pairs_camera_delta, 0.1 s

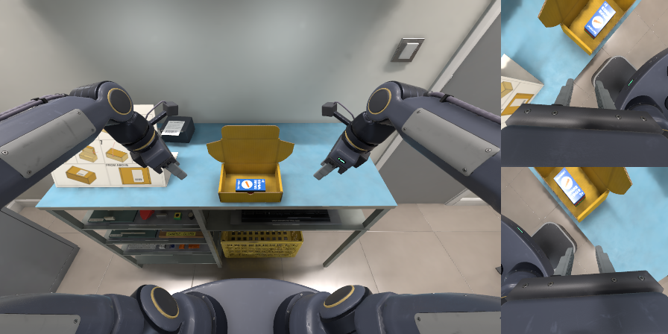R 192 6 517, -26 50 83, 58 -61 54, 40. L -193 5 515, 26 50 83, 59 60 -54, 40. Base. Head 0 49. Camera 616, 0 -66 -75

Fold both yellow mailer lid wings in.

R: position x=+0 y=+15 z=+17 | L: position x=+0 y=+15 z=+17 | base forward=+0 left=+0 turn_left=+0.0 | head pan=-0.1 tilt=+0.0
